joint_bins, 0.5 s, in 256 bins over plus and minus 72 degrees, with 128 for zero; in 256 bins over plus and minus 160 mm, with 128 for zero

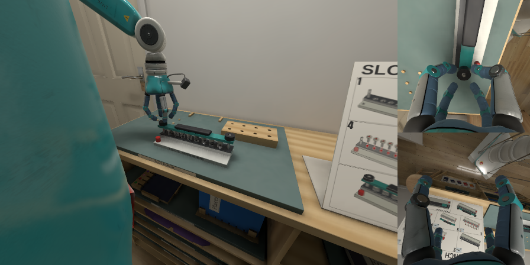R joints 128 61 -104 112 -54 76 155, 383 -167 317, 0 0 -100, 0 100 0, 126, tips 0 -73 123, 72 0 123, 0 72 123, -72 0 123. L joints 15 115 -40 129 -84 55 -70, 268 480 107, 0 0 -100, -15 -99 0, 37, tips 0 26 123, 25 0 123, 0 -25 123, -25 0 123. Torso joints 483. Base. Head 55 28. Camera 129 75 265, 51 72 -47, 82 -57 0

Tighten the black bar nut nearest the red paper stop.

128 128 128 128 128 128 128 255 128 128 128 128 128 128 128 128 128 128 128 128 126 124 127 127 122 127 130 77 128 128 128 128 128 128 128 128 128 128 128 128 128 128 128 128 128 128
